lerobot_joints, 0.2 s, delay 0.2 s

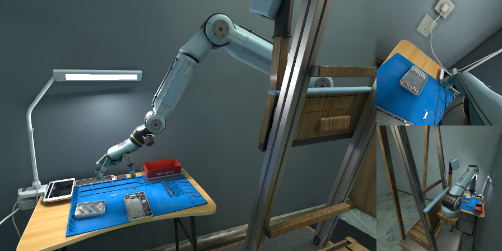R joints -76 59 1 92 -5 -16 -4, 404 668 93, 8 13 -99, 10 98 14, 96, tips 15 -11 123, 24 105 124, 6 105 125, -10 41 66, -21 39 59. Torso joints 447. Camera -378 722 451, 90 -38 -23, -39 -92 1
{"j1.pos": -76.2, "j2.pos": 58.9, "j3.pos": 1.2, "j4.pos": 92.0, "j5.pos": -4.9, "j6.pos": -16.3, "j7.pos": -3.8, "grip.pos": 100, "thumb_x.pos": 15.0, "thumb_y.pos": -11.4, "thumb_z.pos": 123.3, "index_x.pos": 23.5, "index_y.pos": 105.2, "index_z.pos": 124.5, "middle_x.pos": 6.4, "middle_y.pos": 105.1, "middle_z.pos": 125.5, "ring_x.pos": -10.1, "ring_y.pos": 40.5, "ring_z.pos": 65.6, "little_x.pos": -21.3, "little_y.pos": 38.8, "little_z.pos": 59.3, "t1.pos": 447.4}

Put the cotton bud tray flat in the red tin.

{"j1.pos": -86.1, "j2.pos": 69.9, "j3.pos": -6.4, "j4.pos": 67.2, "j5.pos": 1.6, "j6.pos": 6.0, "j7.pos": -1.8, "grip.pos": 100, "thumb_x.pos": 15.0, "thumb_y.pos": -11.3, "thumb_z.pos": 123.6, "index_x.pos": 23.7, "index_y.pos": 104.6, "index_z.pos": 124.5, "middle_x.pos": 6.3, "middle_y.pos": 105.5, "middle_z.pos": 125.5, "ring_x.pos": -10.2, "ring_y.pos": 40.8, "ring_z.pos": 64.9, "little_x.pos": -21.0, "little_y.pos": 38.8, "little_z.pos": 59.4, "t1.pos": 447.4}
